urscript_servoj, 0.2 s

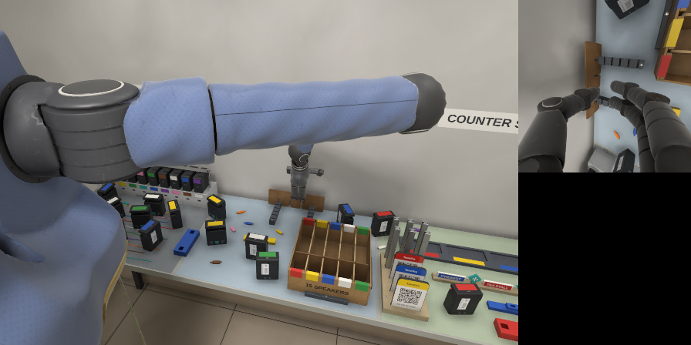R joints 88 73 -117 102 -41 -22 -54, 745 -612 164, 42 -9 -90, -88 21 -43, 17, tips 0 -21 177, 15 19 178, -15 19 178. Torso joints 918. Base. Camera -378 -494 923, 86 4 -51, 4 -100 -1
servoj([1.5382, 1.2745, -2.0437, 1.7724, -0.7131, -0.3801, -0.9506])
rq_move(226)
set_thumb([0.000, -0.021, 0.177])
set_index([0.015, 0.019, 0.178])
set_middle([-0.015, 0.019, 0.178])
set_torso([0.918])
set_base([0.000, 0.000, 0.0000])

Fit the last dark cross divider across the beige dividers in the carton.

servoj([1.5183, 1.2260, -2.0474, 1.7404, -0.6172, -0.4329, -0.9630])
set_base([0.000, 0.000, 0.0002])
